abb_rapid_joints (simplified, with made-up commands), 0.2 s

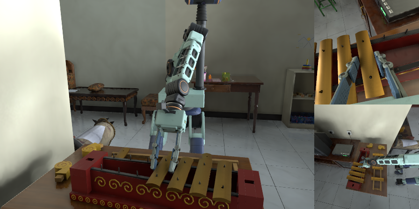R joints -24 57 -29 81 60 10 147, 796 34 841, 66 -9 -74, -13 -99 0, 46. Torso joints 301. Base. Camera 1478 143 1202, -96 -18 -23, -18 98 -1
MoveAbsJ [-24.1,56.6,-29.3,81.2,59.9,10.0,147.3], v10, fine, tool0;
g_MoveTo 45.6;
Set_torso [301.1];
Set_base [0.0,0.0,0.0];

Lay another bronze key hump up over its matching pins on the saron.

MoveAbsJ [-24.8,52.7,-29.0,85.2,59.5,9.4,146.0], v80, fine, tool0;
Set_base [0.0,0.1,0.0];
